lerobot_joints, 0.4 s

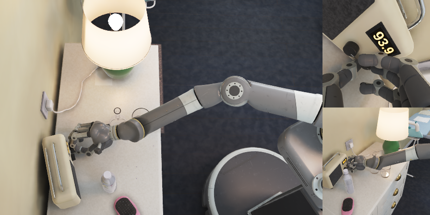R joints -34 100 60 48 -10 -17 -17, 552 812 75, 37 85 -36, 64 5 77, 19, tips 0 -44 178, 30 -20 143, 0 -2 167, -30 -20 143. Torso joints 861. Camera 33 813 1423, 33 -26 -91, -48 -87 8
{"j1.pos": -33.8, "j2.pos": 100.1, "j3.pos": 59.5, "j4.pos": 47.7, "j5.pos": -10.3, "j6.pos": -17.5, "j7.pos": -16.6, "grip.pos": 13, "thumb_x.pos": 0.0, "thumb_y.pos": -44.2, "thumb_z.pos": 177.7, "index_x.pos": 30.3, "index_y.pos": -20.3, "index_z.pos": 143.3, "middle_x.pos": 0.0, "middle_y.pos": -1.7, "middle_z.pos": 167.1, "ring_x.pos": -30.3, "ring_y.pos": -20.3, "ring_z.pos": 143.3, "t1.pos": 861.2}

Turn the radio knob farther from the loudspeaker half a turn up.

{"j1.pos": -35.4, "j2.pos": 97.3, "j3.pos": 55.0, "j4.pos": 45.0, "j5.pos": 0.4, "j6.pos": -9.4, "j7.pos": -13.8, "grip.pos": 3, "thumb_x.pos": 0.0, "thumb_y.pos": -23.4, "thumb_z.pos": 173.3, "index_x.pos": 30.3, "index_y.pos": -20.4, "index_z.pos": 144.0, "middle_x.pos": 0.0, "middle_y.pos": -19.4, "middle_z.pos": 155.4, "ring_x.pos": -30.3, "ring_y.pos": -20.4, "ring_z.pos": 144.0, "t1.pos": 861.2}
